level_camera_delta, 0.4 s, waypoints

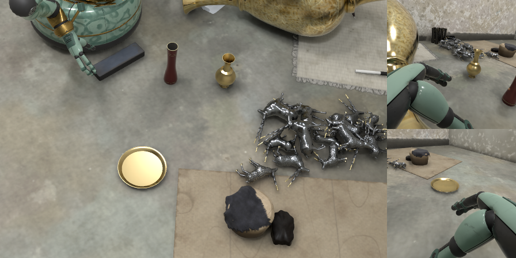R -216 1493 1265, 60 80 7, 11 0 -99, 81, tips 13 -10 103, 18 89 104, 3 90 105. L 60 1479 1577, -23 62 -75, -94 5 32, 81, tips 13 10 103, 18 -89 104, 3 -89 105. Camera 1631, 6 83 56, 100 -7 0

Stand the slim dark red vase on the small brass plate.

R500502500500500500500 L500502500500500500500
